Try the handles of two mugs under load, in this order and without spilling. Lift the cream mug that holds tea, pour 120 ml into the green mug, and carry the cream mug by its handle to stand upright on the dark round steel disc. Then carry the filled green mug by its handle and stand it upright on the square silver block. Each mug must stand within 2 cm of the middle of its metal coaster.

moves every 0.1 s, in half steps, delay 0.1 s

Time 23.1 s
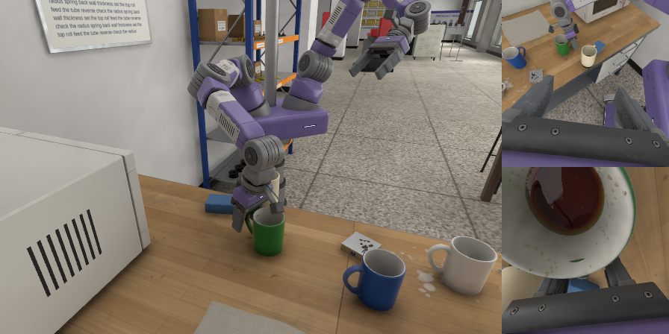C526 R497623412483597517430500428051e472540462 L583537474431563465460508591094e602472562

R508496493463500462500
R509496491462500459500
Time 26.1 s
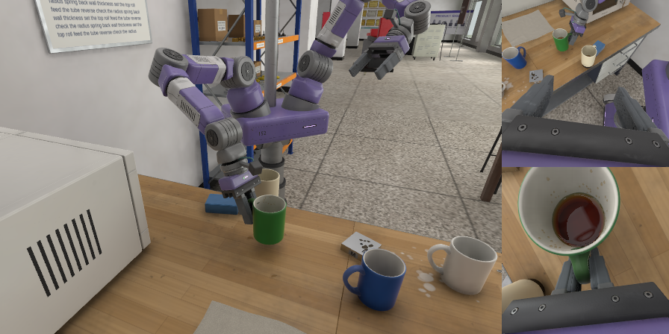C526 R502616407531592474434500424018e442532476 L583537474431563465460508591094e602472562

hold
hold
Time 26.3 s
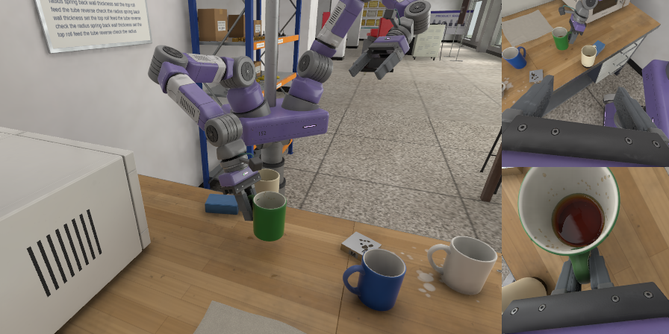C526 R502614407530592474434500425018e441531476 L583537474431563465460508591094e602472562

R500496500
hold
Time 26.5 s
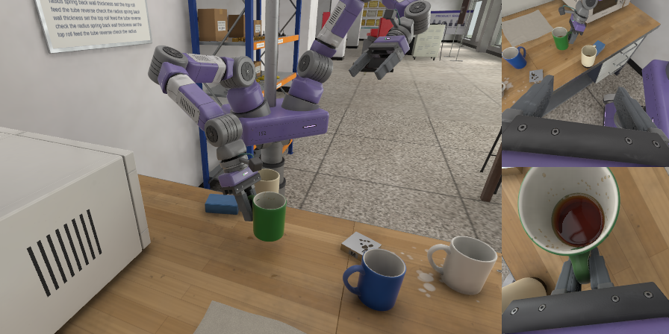C526 R502614407531592474434500425018e441531476 L583537474431563465460508591094e602472562

hold
R516494499498504499500e504502496
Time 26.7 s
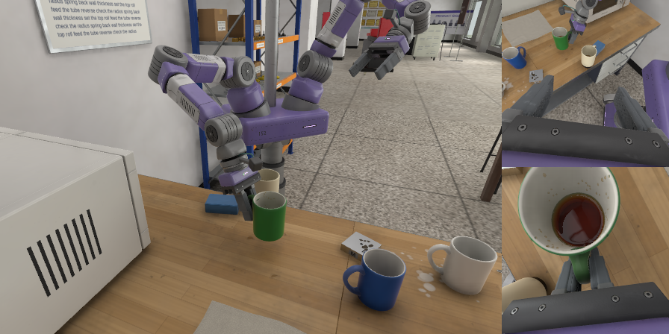C526 R502614407531592474434500425018e441531476 L583537474431563465460508591094e602472562

R536492500498506499500
R562490502498508499500
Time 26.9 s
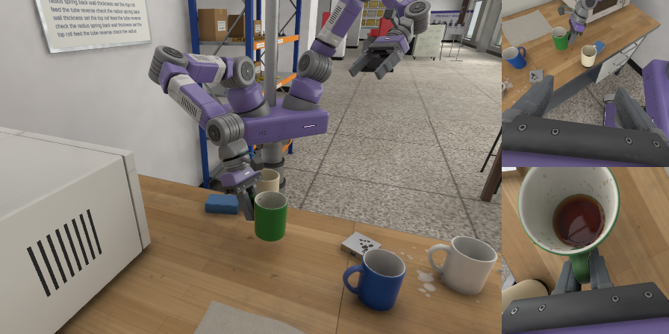C526 R505613407530592473433500426018e442531476 L583537474431563465460508591094e602472562

R578490501498510499500
R594486500499510497500
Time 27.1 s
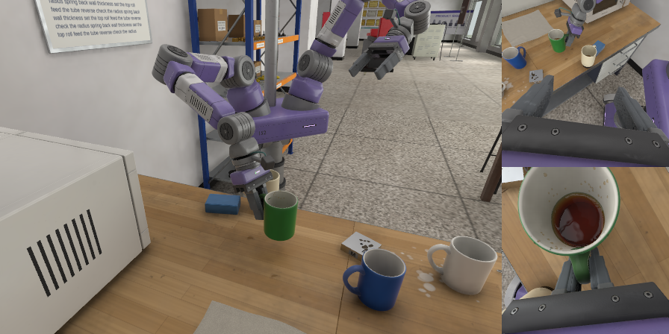C526 R512613407529592472430500428018e445530474 L583537474431563465460508591094e602472562

R598488500499510497500
R601488499498510499500
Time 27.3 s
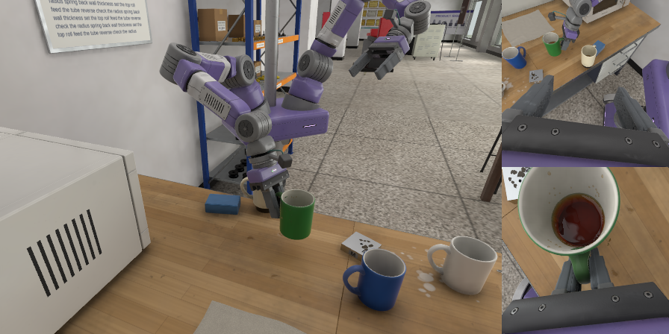C526 R522612407528592471428500431018e452529470 L583537474431563465460508591094e602472562

R601490499498510499500
R597492499498510499500
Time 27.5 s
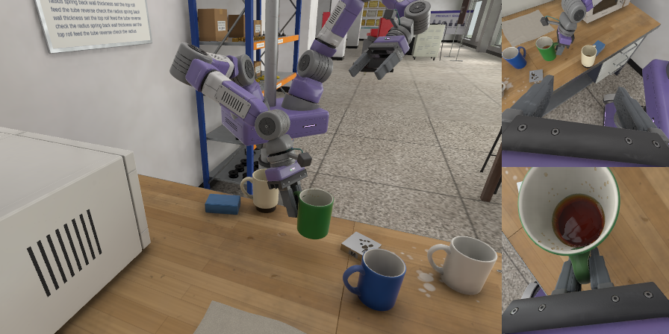C526 R530611406527592470426500433018e460528467 L583537474431563465460508591094e602472562

R586494498499510497500
R565494499499508497500
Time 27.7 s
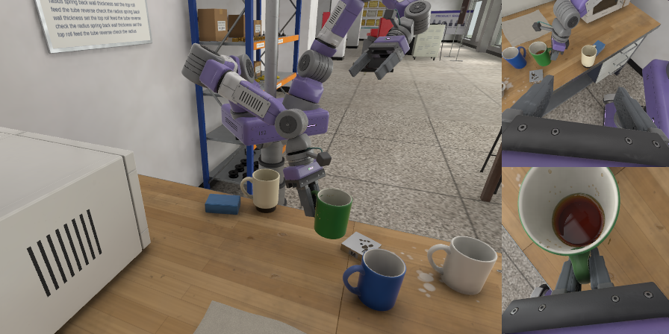C526 R543610406525592469423500437018e469529464 L583537474431563465460508591094e602472562

R545496500498506499500e535510493
R522496500
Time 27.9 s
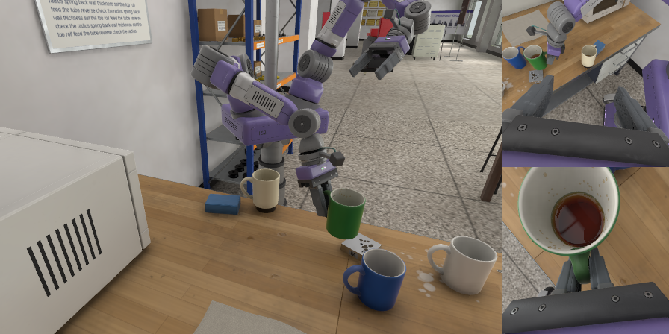C526 R550610406525592468421500439018e475530463 L583537474431563465460508591094e602472562

hold
hold
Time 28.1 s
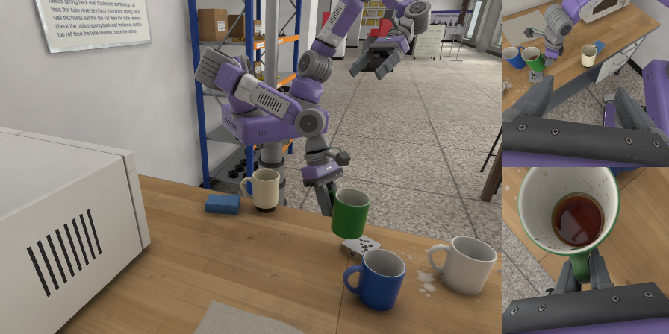C526 R552610406524592468420500440018e477531462 L583537474431563465460508591094e602472562

hold
hold
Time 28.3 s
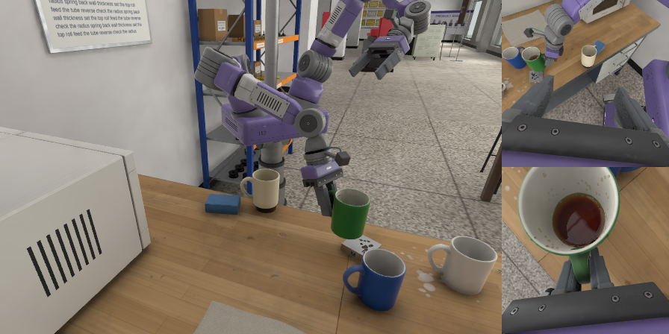C526 R551610406524592468420500440018e477531462 L583537474431563465460508591094e602472562

hold
R512500499
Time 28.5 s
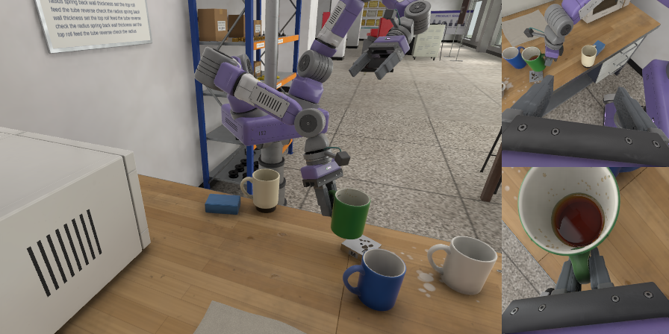C526 R551610406524592468420500440018e477531462 L583537474431563465460508591094e602472562

R525504499
R538516499
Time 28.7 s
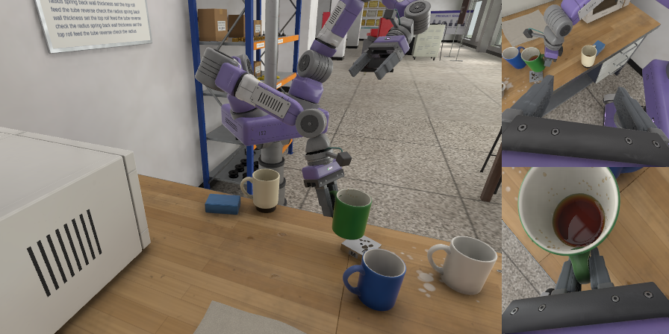C526 R553611406524592468420500440018e478531462 L583537474431563465460508591094e602472562

R545526500
R534534499496500498500
